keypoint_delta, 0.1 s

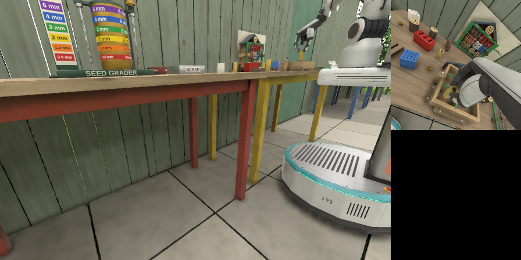R 818 -148 1377, 0 100 0, -56 0 83, 17, tips 21 47 176, 33 85 178, 8 85 177, -14 61 79, -31 59 72. Base. Camera 807, -1 33 94, 100 2 0

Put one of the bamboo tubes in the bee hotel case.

R520505507492499514508499487t505529490i497483494m499487494r500500500l501500501 B500500500
